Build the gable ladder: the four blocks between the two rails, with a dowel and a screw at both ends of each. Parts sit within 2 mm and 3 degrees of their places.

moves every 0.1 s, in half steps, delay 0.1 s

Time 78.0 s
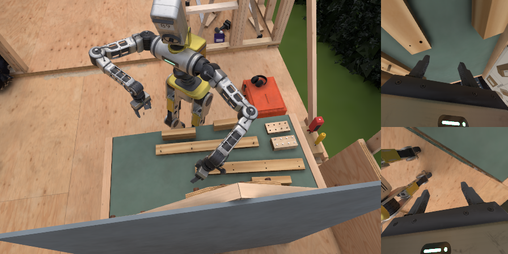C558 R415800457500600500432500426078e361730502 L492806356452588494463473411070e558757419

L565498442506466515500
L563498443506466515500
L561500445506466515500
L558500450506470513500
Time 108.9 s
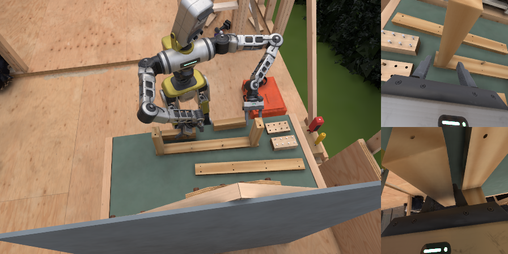C558 R462817427439579496507500400038e436737411 L574797428505562421400500493061e606741530

R500458500498502498500
R502452502495506495500
R502454502490512487500
R504460499483516482500
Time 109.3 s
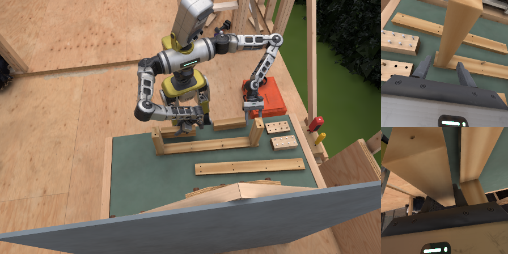C558 R463808427441581495504497400038e434732411 L574797428505562421400500493061e606741530

R504460497481520478500
R508460497481522476500
R512462498480524474500
R518466499479524477500
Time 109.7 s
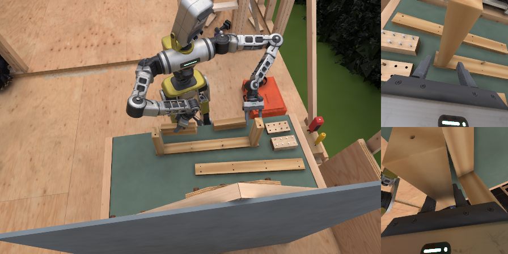C558 R464800426454588491487484402038e425726412 L574797428505562421400500493061e606741530

R526474498479522477500
R530480498479522477500
R538488497478522475500e503484504
R544492498478522475500e514486502
